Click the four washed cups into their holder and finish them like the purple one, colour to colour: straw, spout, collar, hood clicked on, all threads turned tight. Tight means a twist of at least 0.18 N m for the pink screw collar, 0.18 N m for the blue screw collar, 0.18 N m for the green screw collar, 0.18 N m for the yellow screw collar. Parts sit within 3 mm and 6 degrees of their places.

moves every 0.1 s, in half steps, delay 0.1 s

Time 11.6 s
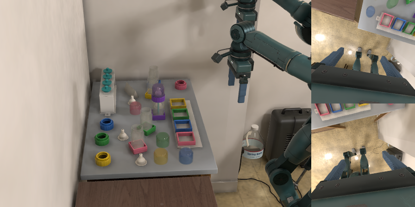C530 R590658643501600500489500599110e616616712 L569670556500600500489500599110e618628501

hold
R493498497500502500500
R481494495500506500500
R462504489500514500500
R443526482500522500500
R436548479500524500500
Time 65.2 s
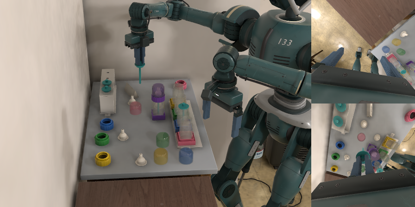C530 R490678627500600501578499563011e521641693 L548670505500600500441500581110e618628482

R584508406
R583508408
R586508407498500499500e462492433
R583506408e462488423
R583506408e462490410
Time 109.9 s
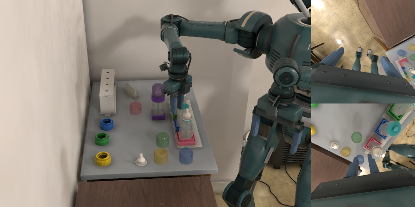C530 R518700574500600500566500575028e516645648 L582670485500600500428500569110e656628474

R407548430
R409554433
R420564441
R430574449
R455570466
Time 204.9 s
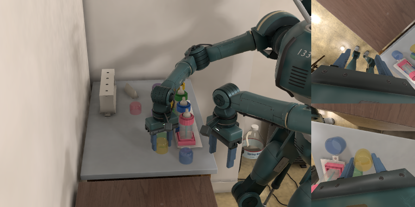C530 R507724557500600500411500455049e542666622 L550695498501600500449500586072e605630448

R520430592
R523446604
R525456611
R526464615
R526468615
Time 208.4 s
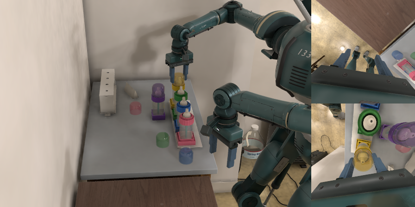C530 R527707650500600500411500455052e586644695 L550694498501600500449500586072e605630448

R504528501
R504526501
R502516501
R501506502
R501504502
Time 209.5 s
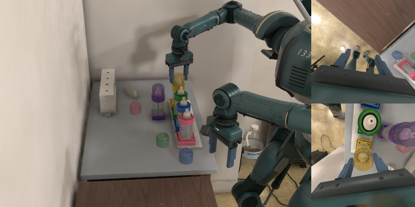C530 R527707650500600500411500455066e586644695 L550694498501600500449500586072e605630448

R501494498
R501472498
R498448501
R489434497
R473436493
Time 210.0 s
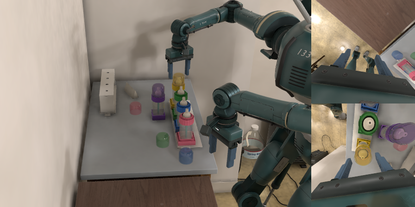C530 R526697650500600500411500455070e585643695 L550694498501600500449500586072e605630448

R442466485499500498500e445514476
R409502480e422522458
R391530474e412526444
R386548472
R389562473
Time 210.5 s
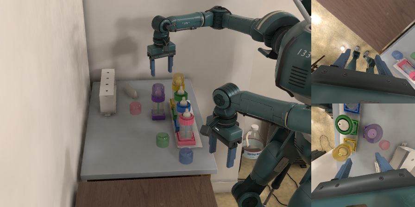C530 R505697645502600500411501455070e570647686 L550695498501600500449500586072e605630448

R394574476
R411588479
R431598484
R456590492
R481568497
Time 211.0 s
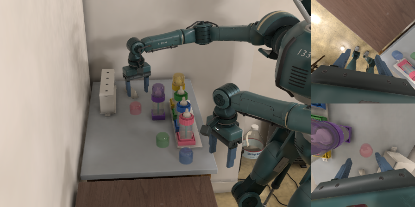C530 R480721639502600499411501455070e550658662 L550694498501600500449500586072e605630448

R494538502
R498512501
hold
hold
hold
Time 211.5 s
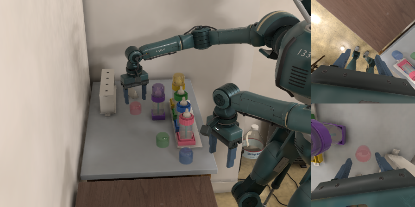C530 R479726639501600500411501455070e550660660 L550694498501600500449500586072e605630448

hold
R500516500
R498534501
R498550501
R500552500
R502534499
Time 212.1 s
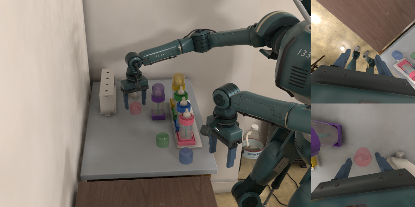C530 R479734639501600500411501455070e549663658 L550694498501600500449500586072e605630448

R500512500
hold
hold
R500500500500500500476
hold
hold
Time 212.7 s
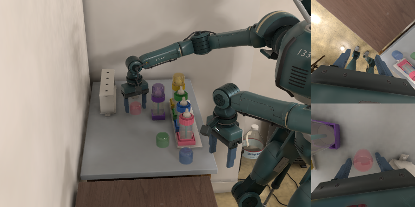C530 R479737639501600500411501455064e549665657 L550694498501600500449500586072e605630448

hold
hold
hold
R500494500
R500472500500498500495
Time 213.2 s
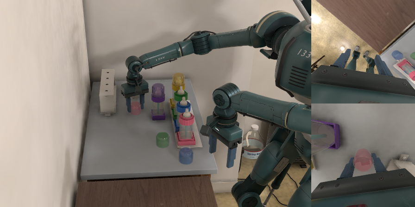C530 R479737639501600500411501455050e549665657 L550694498501600500449500586072e605630448

R502444499500494500500
R507414494500490500500
R511390487500486500500
R520382476500482500500
R533386464499478498500
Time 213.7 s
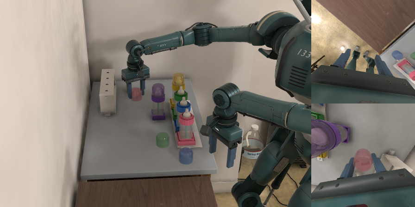C530 R481715637500600500415500447049e550658663 L550694498501600500449500586072e605630448

R546396450499474498500
R557410438499472498500
R568428425499470498500
R574448417499468498500
R580468409499466498500
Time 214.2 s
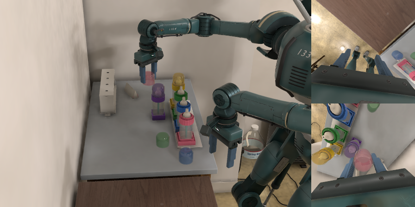C530 R496690621500600500431500427049e552649668 L550694498501600500449500586072e605630448

R586482405498464499500
R587494403498464499500
R586504405499464498500
R584516406499466498500e476504459
R579526411500468500500e479512460
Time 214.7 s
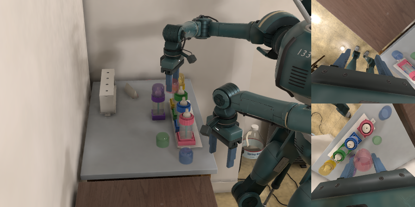C530 R520687595501600500460500408049e549650663 L550694498501600500449500586072e605630448

R559542436498474501500e486524466
R535558461498482499500e494526479
R515558481499490498500e500524492
R503548495
R500528500
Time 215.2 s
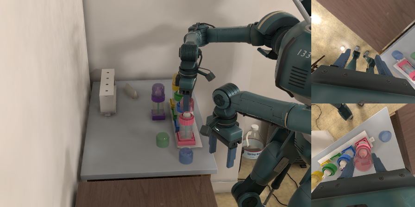C530 R531701583501600500477500403050e546656655 L550694498501600500449500586072e605631448

hold
hold
hold
R502506499503500512500
R502512499506500521500
R504512499505500519500
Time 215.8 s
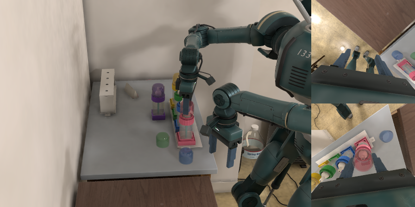C530 R531703583498600501477500403052e546657656 L550694498501600500449500586072e605631448

R502510499503500512500
R496508501
R492504502
R494502502498500492500
R496502501496500487500
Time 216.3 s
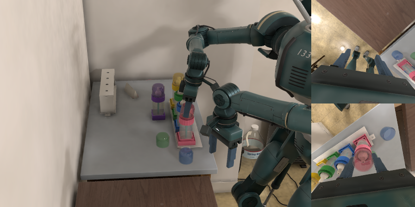C530 R531706583488599503477500403052e546658655 L550694498501600500449500586072e605631448

R496504501496500485500
R498506501496500485500
R500512500
R502518501
R503520503
